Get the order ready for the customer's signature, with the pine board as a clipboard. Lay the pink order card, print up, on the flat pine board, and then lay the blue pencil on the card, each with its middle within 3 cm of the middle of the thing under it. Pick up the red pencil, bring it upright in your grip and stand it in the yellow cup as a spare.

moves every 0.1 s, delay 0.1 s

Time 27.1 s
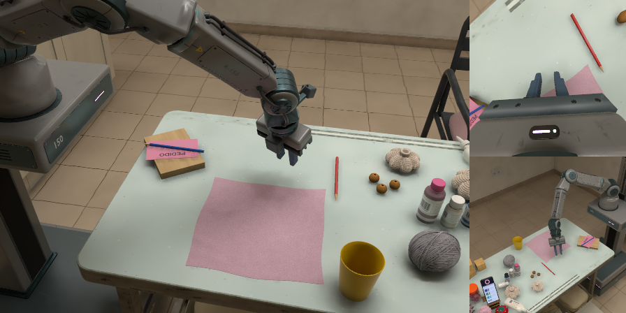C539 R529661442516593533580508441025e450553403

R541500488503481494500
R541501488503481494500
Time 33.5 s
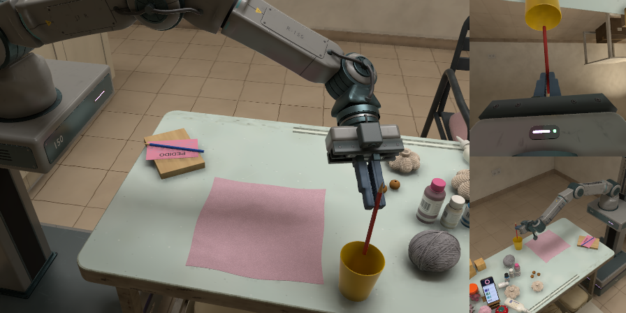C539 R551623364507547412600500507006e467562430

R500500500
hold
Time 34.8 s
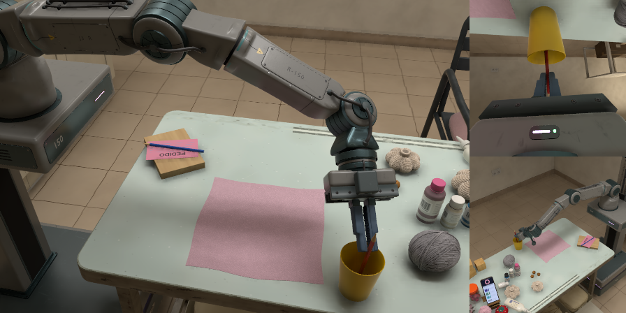C539 R551644361505559419600500506006e468576425

R500500500
R500501500
R501503500500499500500
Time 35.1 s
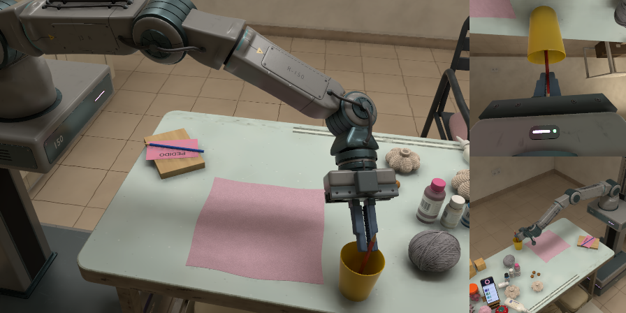C539 R551644361505559419600500506006e468576425

R501505500
R500506500
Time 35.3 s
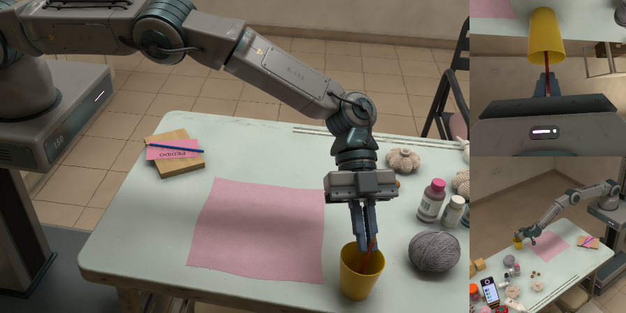C539 R552645361505559419600500507006e469576425

R500506500
R500506500
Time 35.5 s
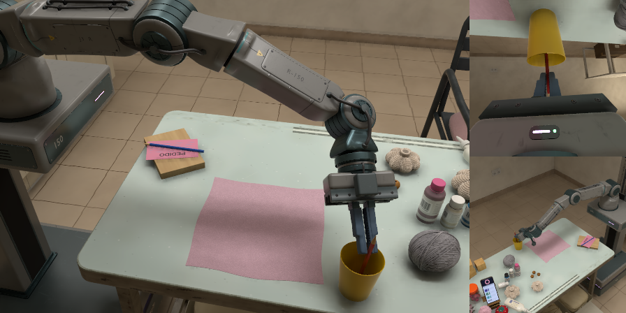C539 R552646361506559420600500507006e469577425

R500505500
R500500500
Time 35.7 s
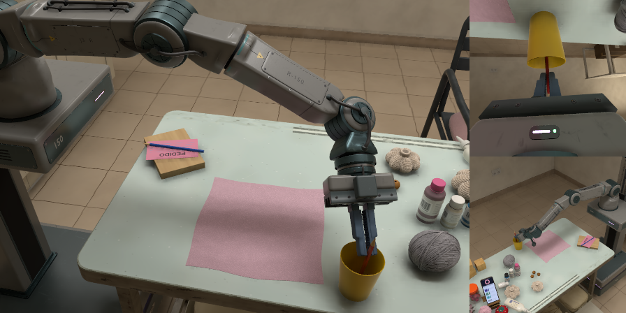C539 R552647361506559419600500507006e469578425

hold
hold
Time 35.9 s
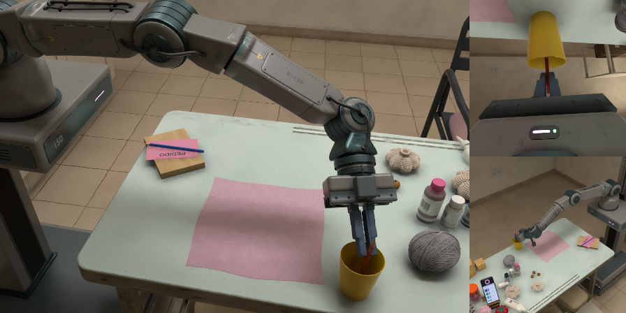C539 R552647361506559419600500507006e469578425

hold
hold
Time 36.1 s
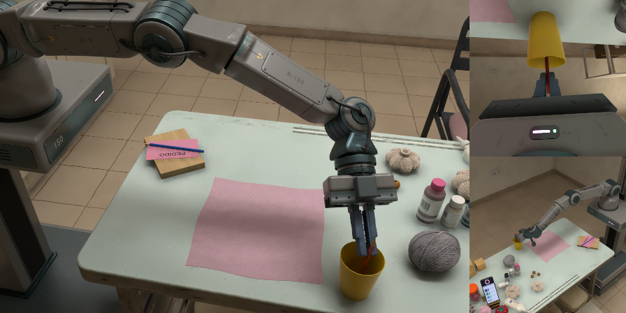C539 R552647361506559419600500507006e469578425

hold
R500500500500500500518
hold
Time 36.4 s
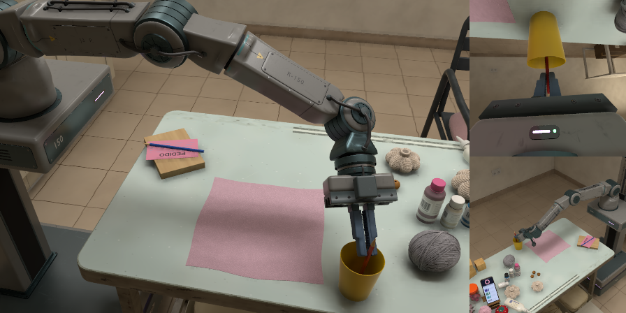C539 R552647361506559419600500507024e469578425

hold
hold
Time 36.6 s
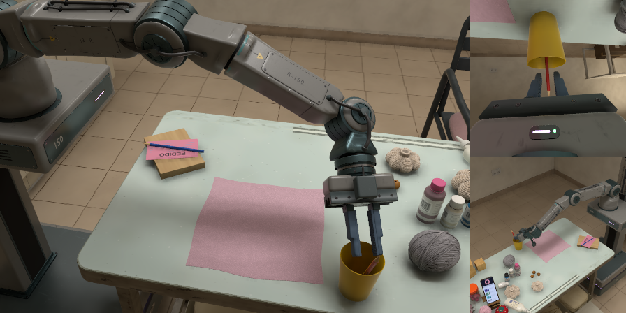C539 R552647361506559419600500507024e469578425

hold
hold
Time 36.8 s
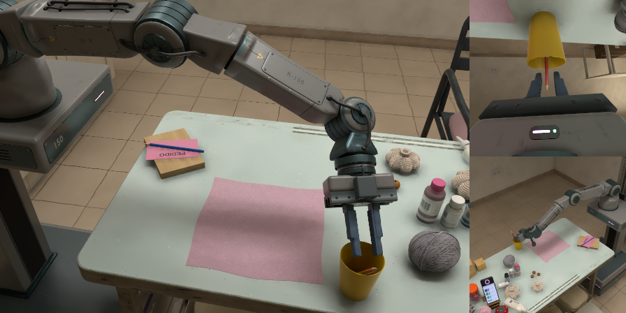C539 R552647361506559419600500507024e469578425

R499493509
R498485519500500500540
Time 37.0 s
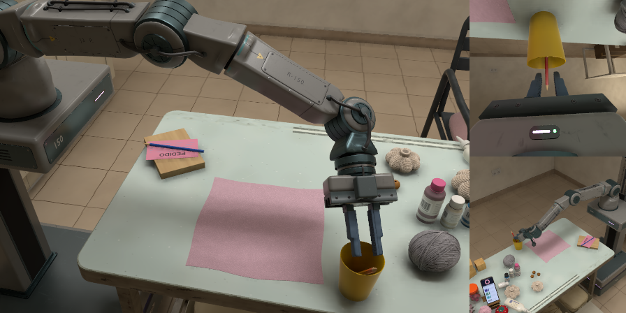C539 R551646361506559420600500507024e469577425

R498472527500500500540
R498464527500500500540
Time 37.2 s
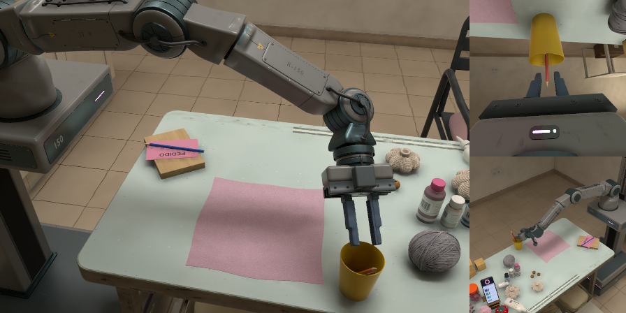C539 R551643365506559419600500507041e469574426

R499458522500500500514
R499457516
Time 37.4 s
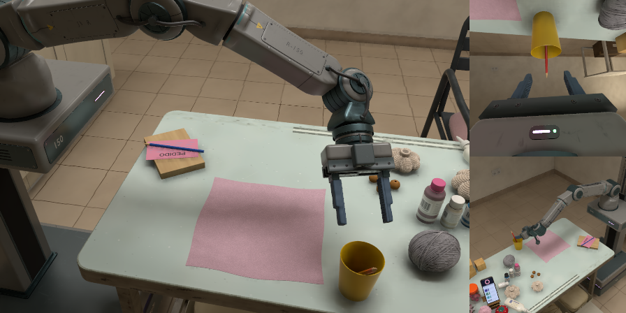C539 R551635371506559419600500508070e468566429

R499464511
R500473507
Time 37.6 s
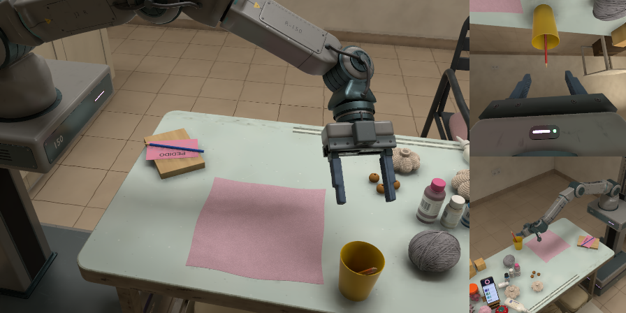C539 R551626374506559419600500508070e466560431

R499486504
R500495501
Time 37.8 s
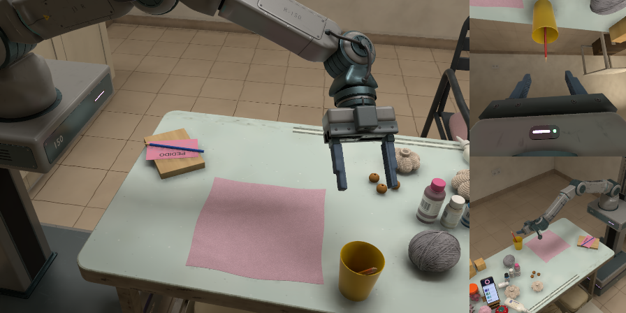C539 R551622375506559419600500508070e465557432

hold
hold
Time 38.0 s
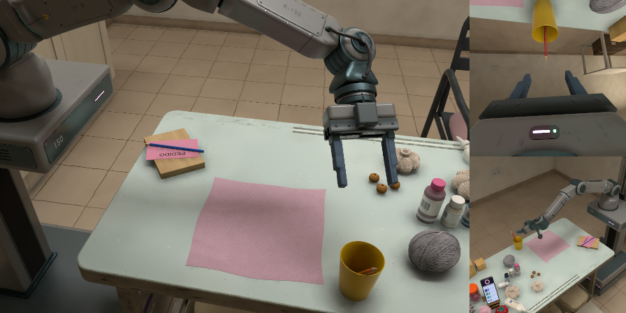C539 R551621375506559419600500507070e465556432

hold
hold
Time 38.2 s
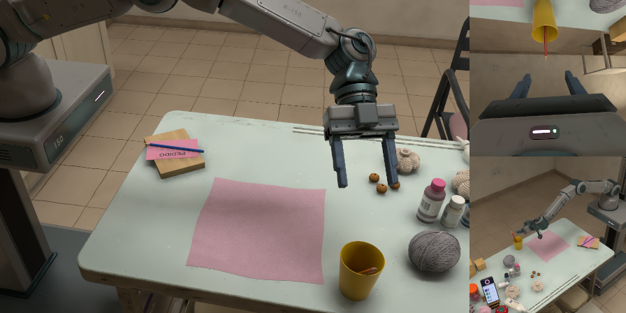C539 R551621375506559419600500507070e465556432

hold
hold
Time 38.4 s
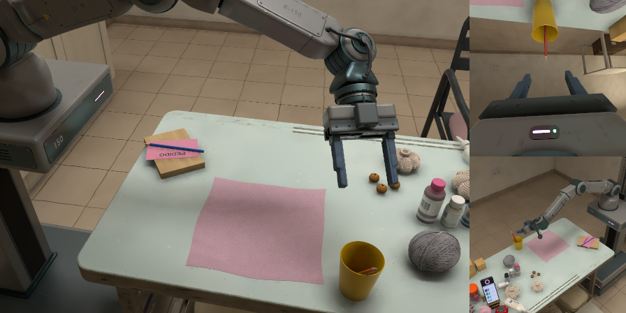C539 R551621375506559419600500507070e465556432

hold
hold
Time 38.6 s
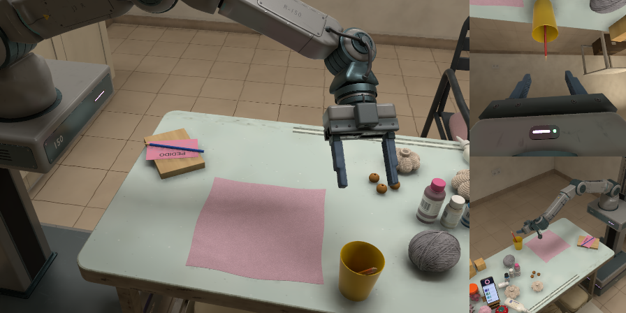C539 R551621375506559419600500507070e465556432

hold
hold
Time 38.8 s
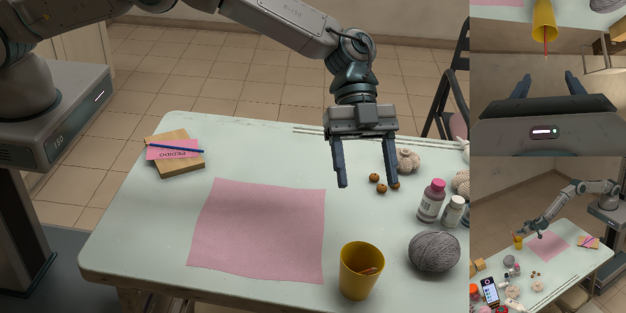C539 R551621375506559419600500507070e465556432

done
